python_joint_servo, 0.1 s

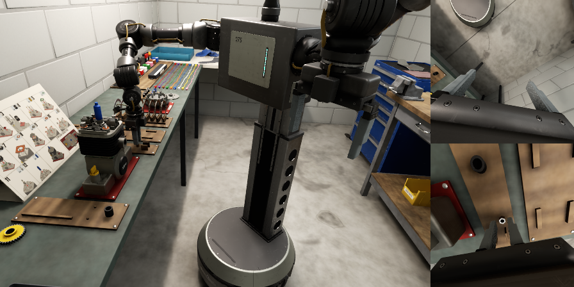R joints 91 43 -123 108 -59 -9 16, 455 -324 861, 0 0 -100, -69 -72 0, 23. L joints -20 135 20 103 -72 39 126, 439 485 1226, 0 0 -100, 0 100 0, 110. Torso joints 796. Base. Camera 866 689 1442, -57 -66 -49, -77 63 5
right.servo_j([1.587, 0.752, -2.145, 1.893, -1.031, -0.156, 0.284])
right.gripper.move(0.023)
left.servo_j([-0.345, 2.362, 0.350, 1.801, -1.254, 0.683, 2.197])
left.gripper.move(0.110)
torso.move(0.796)
base.move(0.000, 0.000, 0.000)

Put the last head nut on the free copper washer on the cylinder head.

right.servo_j([1.554, 0.746, -2.148, 1.862, -1.008, -0.170, 0.260])
